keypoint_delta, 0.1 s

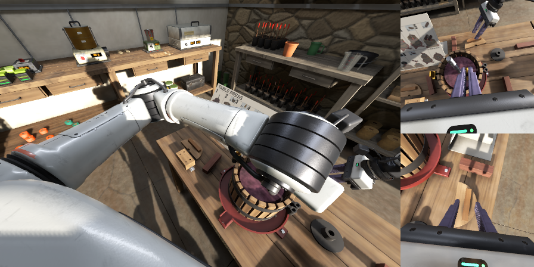R 495 536 285, -34 88 34, 71 0 70, 44. L 207 314 168, 46 82 34, 59 0 -81, 7. Base. Camera 616, 0 70 72, 100 0 0

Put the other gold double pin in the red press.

L542507478499500504507500493 B500500500
